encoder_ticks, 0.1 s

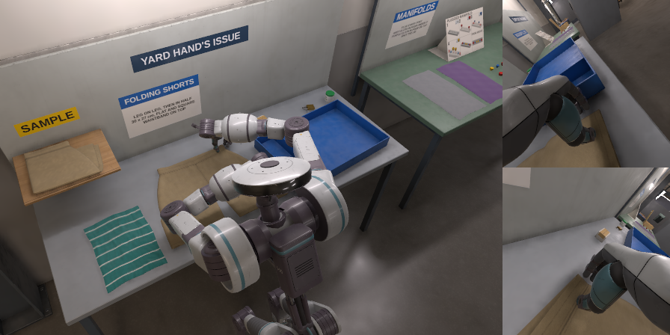R joints 111 30 -93 80 -128 102 -58, 868 -211 855, 1 -1 -100, 31 -95 1, 44, tips 22 26 153, 30 90 154, 6 91 154. L joints 87 5 -78 110 55 -71 10, 454 -326 855, 0 -1 -100, -6 100 -1, 45, tips 21 -25 153, 30 -90 154, 6 -91 154. Torso joints 407. Base. Camera -496 492 2328, 57 -38 -73, -53 -85 2
3315,2391,989,2959,597,3206,1385,44,22,26,153,30,90,154,6,91,154,3038,2107,1165,3299,2672,1243,2165,45,21,-25,153,30,-90,154,6,-91,154,407,0,0,2048

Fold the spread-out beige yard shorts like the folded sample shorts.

3311,2391,987,2957,594,3202,1387,45,22,25,153,30,90,154,6,91,154,3034,2109,1162,3298,2668,1247,2163,45,22,-25,153,30,-91,154,6,-91,154,407,0,0,2048
